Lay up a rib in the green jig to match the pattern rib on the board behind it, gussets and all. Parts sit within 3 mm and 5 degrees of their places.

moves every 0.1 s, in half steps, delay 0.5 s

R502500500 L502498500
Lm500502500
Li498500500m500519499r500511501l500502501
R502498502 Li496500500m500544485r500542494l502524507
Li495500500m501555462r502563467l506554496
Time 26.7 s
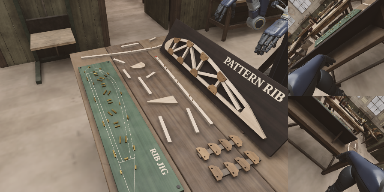C539 R631619596500600500411500454096t515488623i521606624m504606625r487607622l472604602e690633615 L645618486500600500589500546096t515512623i521394624m504394625r487393622l472396602e714626513

L502500502m502541456r503551448l507561468
Li498500500m502518469l505539455
Lm501504487l501511465
Lm500501494l500499484
Lm500500495r500499495l500499494
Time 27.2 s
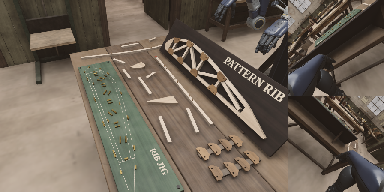C539 R631619596500600500411500454096t515488623i521606624m504606625r487607622l472604602e690633615 L645618486500600500589500546086t515512623i518395624m504428617r487422620l473411608e714626513

Rm500498500 Ll501500497
Ri498500500m500481499r500489501l500498501
Ri496500500m500456485r500458494l502476507 Lr500500499
Ri495500500m502445462r502437467l506446496
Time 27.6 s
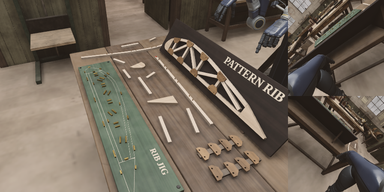C539 R631619596500600500411500454096t515488623i521606624m504606625r487607622l472604602e690633615 L645618486500600500589500546072t515512623i516395624m506456579r490460571l479462566e714626513

Rm502459456r503449447l507439468
Ri498500500m502482469r502476457l505461455
Rl501488464
Rm500499494r500500496l500500486
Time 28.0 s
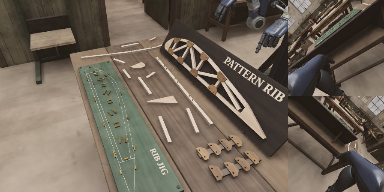C539 R631619596500600500411500454096t515488623i520606624m504594625r487600622l472602603e690633615 L645618486500600500589500546072t515512623i516394624m506456574r490459567l479461560e714626513

Rm500500495r500500498l501500497
R502506500r500500498l501500498e500506500 L502504500
R502518500r500500498e500520500 L502518500e500520500
R502532500r500500498e500534500 L502534500e500534500
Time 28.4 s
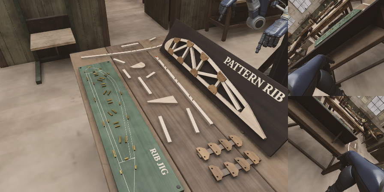C539 R631619596500600500411500454071t515488623i516604624m506544581r490539574l479538577e690633615 L645618486500600500589500546072t515512623i516394624m506456574r490460566l479461560e714626513

R502538500r500500498l500501499e496540498 L502538500e498540500
R502532502e496534498 L502530500e498534498
R502516502r500501499l500501499e496518498 L502514502e498518498
Rr500501499
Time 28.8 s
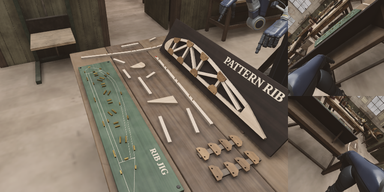C539 R631619596500600500411500454072t515488623i516605624m506544575r490539570l479538563e690633615 L645618486500600500589500546072t515512623i516394624m506456574r490460566l479461560e714627513

hold
hold
L502500500
R502500498t500502501i500498501
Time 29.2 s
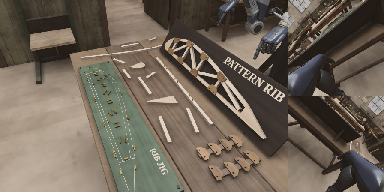C539 R631627596500600500411500454072t515488623i516605624m506544574r490539567l479539560e690641615 L645626486500600500589500546072t515512623i516394624m506456574r490460566l479461560e714634513

R502506488500492500500t500504501i500496501r500500499
R500512474500482500500t500516504i500484504m500500498r500500497l500500498
R500524452500468500500t500506501i500496501m501500500r500500499l500500499
R500534430500456500500t500506500i500498499m500500501
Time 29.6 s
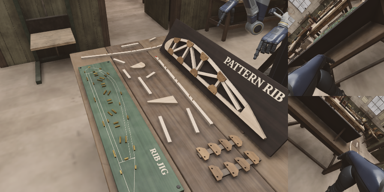C539 R631627596500600500411500454072t515488623i516605624m506544574r490540567l479539560e690641615 L645626486500600500589500546072t515512623i516394624m506456574r490460566l479461560e714635513

R500540414500446500500t500505499i500499498r500500501l500500501
R500544408498440502500t500508499
R500542412498444502500t500509499
R500536422498450500500t500509500i500494499
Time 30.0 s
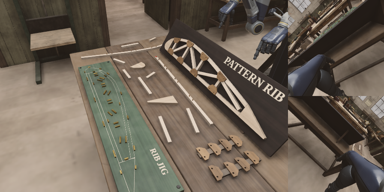C539 R630629592500600500416500446057t515497625i516593627m506544573r490540565l479539559e691641615 L645626486500600500589500546072t515512623i516394624m506456574r490460566l479461560e714635513

R500526442498462500500t499511500i499490500
R502518464498476502500t500511500i500489500
R502508482498488502500t500509500i500489500
Rt500508500i500488500
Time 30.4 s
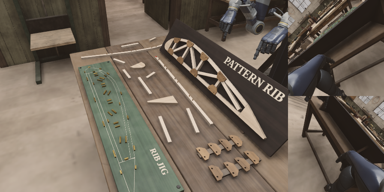C539 R630638573500600501444501417047t515505625i516590626m506544575r490540566l478539559e691642616 L645626486500600500589500546072t515512623i516394624m506456574r490460566l479461560e714635513

Rt500506499i500491499m500500499l501500499
Rt500499500i499498500l501500500
Rt500503499i500494499
Rt501518496i502481495m500500498r500501498l500500499
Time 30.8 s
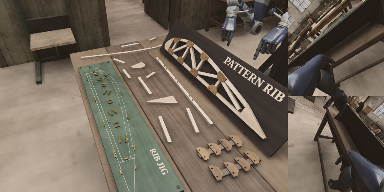C539 R630644563500600500466500406032t515515625i515581626m506544575r490540566l478539559e688641614 L645626486500600500589500546072t515512623i516394624m506456574r490460566l479461560e714635513

Rt500501500i500498500m500500501r500501500l500500501
R504498502t500497501i499505501r500500501l500500501
hold
Rt500497501
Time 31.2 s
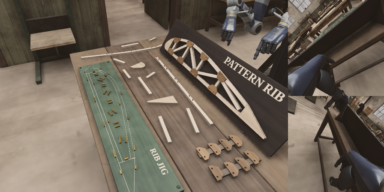C539 R630644562500600500467500406019t515523624i515570625m506544574r490540566l479539559e688641614 L645626486500600500589500546072t515512623i516394624m506456574r490460566l479461560e714635513

hold
hold
hold
B500497502
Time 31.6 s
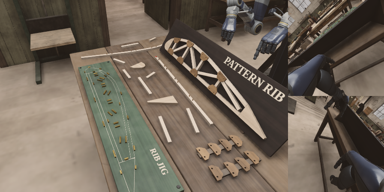C539 R630644562500600500467500406014t515526624i515567625m506544574r490540566l479539560e688641614 L645626486500600500589500546072t515512623i516394624m506456574r490460566l479461560e714635513

B500492505
B499487508
B499483511
B499478514
B499474516
B499470519
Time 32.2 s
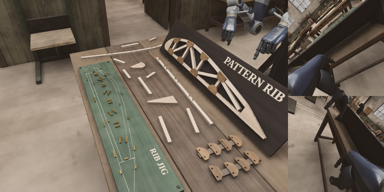C539 R630644562500600500467500406017t515524625i515569625m506544575r490540566l479539560e688641614 L645626486500600500589500546072t515512623i516394624m506456574r490460566l479461560e714635513

B499466521
B499461524
B498457526
B498454529
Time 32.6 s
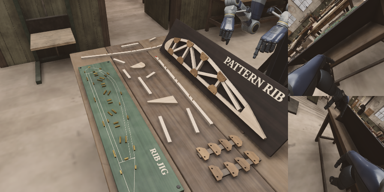C539 R627644565500600500470500405017t515524625i515569625m506544575r490540566l479539560e684641619 L645626490500600500587500549072t515512623i516394624m506456574r490460566l479461560e713635519

B499451531
B499447533
B499444535
B499441537
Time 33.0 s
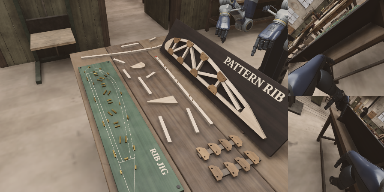C539 R622644571500600500476500403017t515524625i515569625m506544575r490540566l479539560e675641629 L645626497500600500584500554072t515512623i516394624m506456574r490460566l479461560e711635531

B499439539
B498436540
B499434541
B499432542
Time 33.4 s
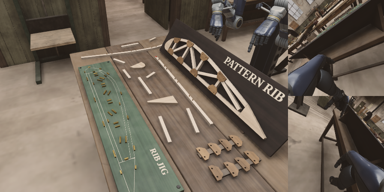C539 R614644580500600500486500401017t515524625i515569625m506544575r490540566l479539560e661641642 L643626508500600500578500562072t515512623i516394624m506456574r490460566l479461560e706635548

B499431544
B499429545
B499428545
B499427545
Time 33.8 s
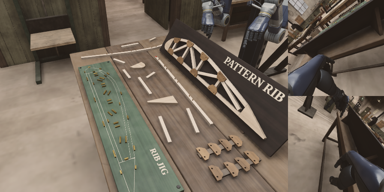C539 R603644589500600500497500400017t515524625i515569625m506544575r490540566l479539560e642641656 L640626522500600500571500571072t515512623i516394624m506456574r490460566l479461560e698635568

B499427545
B499427546
B499427546
B499427546
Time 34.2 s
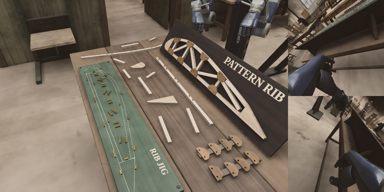C539 R588644598500600500510500401017t515524625i515569625m506544575r490540566l479539560e619641670 L635626536500600500561500580072t515512623i516394624m506456574r490460566l479461560e686635590

B499428545
B499429544
B499431543
B499432543
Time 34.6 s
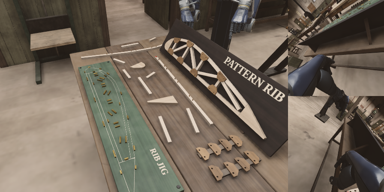C539 R572644606500600500524500403017t515524625i515569625m506544575r490540566l479539560e592641681 L626626551500600500549500587072t515512623i516394624m506456574r490460566l479461560e670635611

B499434542
B499436540
B499438538
B498441537
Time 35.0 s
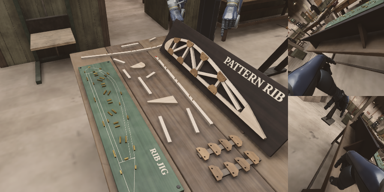C539 R555644611500600500537500407017t515524625i515569625m506544575r490540566l479539560e565641688 L617626564500600500537500593072t515512623i516394624m506456574r490460566l479461560e651635629

B498444536
B499447533
B499450531
B499454529
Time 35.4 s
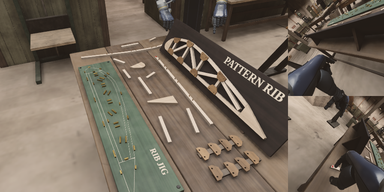C539 R540644613500600500549500413017t515524625i515569625m506544575r490540566l479539560e539641691 L606626574500600500524500597072t515512623i516394624m506456574r490460566l479461560e632635643

B499457527
B499461524
B498465522
B498470519
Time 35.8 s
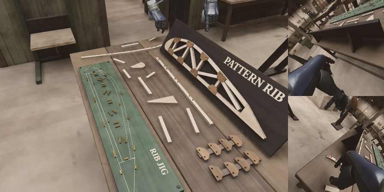C539 R527644614500600500557500418017t515524625i515569625m506544575r490540566l479539560e517641691 L598626582500600500515500599072t515512623i516394624m506456574r490460566l479461560e615635654

B499474517
B499478514
B499482511
B500487508
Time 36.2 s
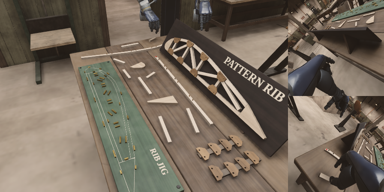C539 R515644613500600500564500424017t515524625i515569625m506544575r490540566l479539560e500641689 L588626588500600500506500600072t515512623i516394624m506456574r490460566l479461560e601635660

B500492505
hold
hold
hold
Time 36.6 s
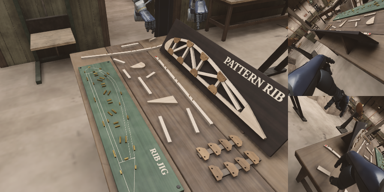C539 R509644612500600500568500427017t515524625i515569625m506544575r490540566l479539560e490641688 L583626591500600500500500600072t515512623i516394624m506456574r490460566l479461560e592635664

hold
hold
hold
R506518498 L486490500t500499500i500501500
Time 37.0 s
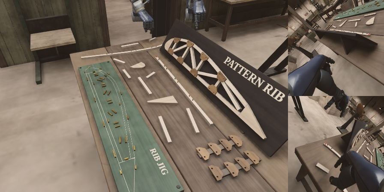C539 R506644612500600500570500428017t515524625i515569625m506544575r490540566l479539560e486641687 L581626592500600500499500600072t515512623i516394624m506456574r490460566l479461560e589635665

R514538496 L470478496500498500500t500494502i500506502m500500499r500500499l500500499
R516550494500498500500 L446462490t500497501i500502501m500500501
R516552494 L424448486500498500500t500490501i500509501
R510546496 L408438484500496500500t500488500i500512500m500500501
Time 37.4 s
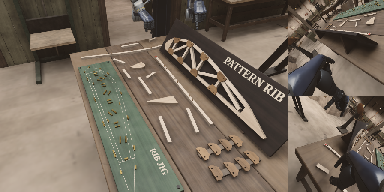C539 R507644612500600500570500428017t515524625i515569625m506544575r490540566l479539560e487641687 L581626592500600500499500600072t515512623i516394624m506456574r490460566l479461560e589635665

R504534500t500506500i500496500 L402432484500496500500t500489500i500512500r500500501
R500518502t500507500 L400430484500496500500t500490500i500511500l500500501
Rt500507500i500495500 L402432484498496500500t500488500i500512500
Rt500506500i500495500 L414440484498496500500t500488500i500512500
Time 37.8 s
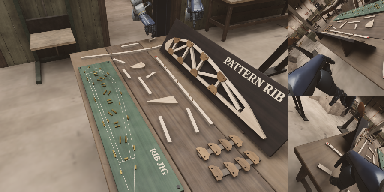C539 R509651611500600500570500429017t515524625i515569625m506544575r490540566l479539560e486642691 L575622590500600500498500600066t515509624i516398625m506456574r490460566l479461559e586632660

Rt500505500i500495500 L428450486t500490500i500511500
Rt500505500i500495500 L450464492500498500500t500491500i500510500
Rt500505500i501495500 L470478498t500491500i500505500
Rt500504499i500496499l500500499 L488488500t500501500
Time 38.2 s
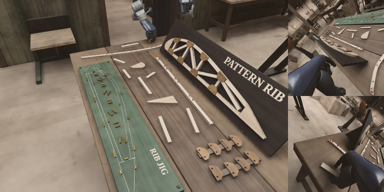C539 R511658610500600500570500429012t515528625i515566625m506543575r490540566l479539560e486642695 L554608586500600501495499600046t515496625i516412625m506456575r490460566l479461559e576621647

Rt501510496i502490496m500500497r500500498l500500498 Lt500496499i500508499m500500498r500500498l500500499
R502500502t502516494i503484494r500500497l501500497 Lt500497500i499502500m500500499r500500499
R502496502t502518493i503484494m500500497r500500497 L502500502t500493499i500505499
R500474502m500500497r500500497l501501497 Lt500498500i500498500m500500501r500500501
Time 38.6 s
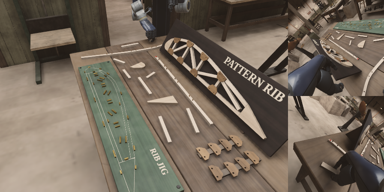C539 R510658610500600500570500429004t515534625i515562626m506543575r490540566l479539560e486642695 L539598583501600500493500600028t515484625i516425626m506456575r490460567l479461560e566610640

R498450502500502500500i502484494m500500497r500500497 Li500498500l500500501
R484434506500516500500m500500497r500500497l500500498
R468434510500532500500m500500497r500500497l500500498 Lt500501500
R450456514500550500500
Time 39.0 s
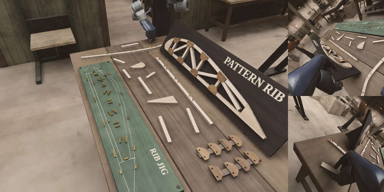C539 R510658610500600500570500429001t515536624i516559625m506544572r490540565l479539558e486642695 L536596583501600500492500600018t515477624i516433625m506456573r490460565l479461559e565608640

R436480518500562500500m500500497r500501497l500501498
R430492520500568500500
R428496520502568500500m500500497l500501498
R430498518502568502500m500500497r500501499
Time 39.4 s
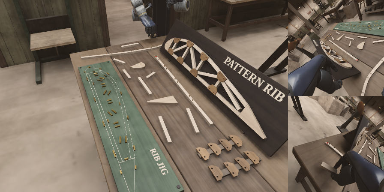C539 R510651610500600500569500427000t515536624i516560625m506544569r490540561l479540555e486642691 L536596583500600500492500600016t515475624i516431625m506456574r490460566l478461560e565608640

R430498518500568502500
R430496518500568502500
R430496518500568502500m500501499r499501499
R430496518500568500500
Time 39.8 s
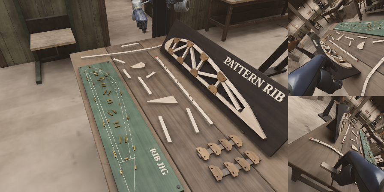C539 R496643614501600500529499404001t515536624i516560625m506544566r490541558l479541553e486642697 L536596583500600500492500600017t515476624i516431625m506456574r490460566l478461560e565608640

R430496518500568500500
R430498518502570502500
R430498518502570502500
R430496518500568502500
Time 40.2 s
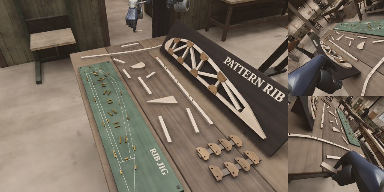C539 R480643617500600500478500403001t515536624i516560625m506544563r490541557l478541552e485641702 L536596583500600500492500600017t515476624i516431625m506456574r490460566l478461560e565608640

R430496518500566500500
R434496518500564500500
R440496518500560502500
R456496514502546502500
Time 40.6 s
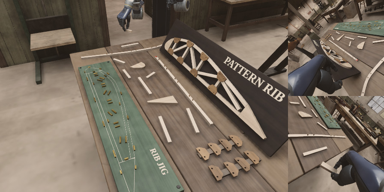C539 R464642621500600500432500427001t515536624i516560625m506545562r490542556l478541551e486641700 L536596583500600500492500600017t515476624i516431625m506456574r490460566l478461560e565608640

R472498508502530500500
R480498506500520500500
R486498506500514502500
R494498504
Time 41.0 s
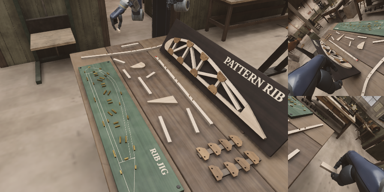C539 R449642625501600499405500469001t515536624i516560625m506545562r490542556l478541551e486642691 L536596583500600500492500600017t515476624i516431625m506456574r490460566l478461560e565608640

R500498502500502500500
hold
hold
hold
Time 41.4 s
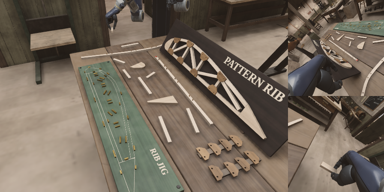C539 R441641627500600500400500495001t515536624i516560625m506545562r490542556l478541551e486641685 L536596583500600500492500600017t515476624i516431625m506456574r490460566l478461560e565608640

hold
L502498504
R504498502
L504498504
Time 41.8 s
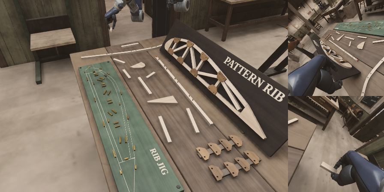C539 R440641627500600500400500499001t515536624i516560625m506545562r490542556l478541551e486641684 L536596583500600500492500600017t515476624i516431625m506456574r490460566l478461560e565608640

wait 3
R502502502 L512506502500498500500
R502504502 L524516504500494500500
L546532504500488500500
L564544506500484502500
L580558506500480500500
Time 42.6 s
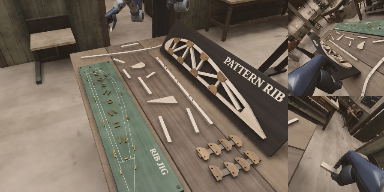C539 R441641627500600500400500499001t515536624i516560625m506545562r490542556l478541551e486641684 L537596583500600500492500600017t515476624i516431625m506456574r490460566l478461560e565608640

L590566506500478500500
L594568506500476500500
L594568506500476500500
L594568506500476500500
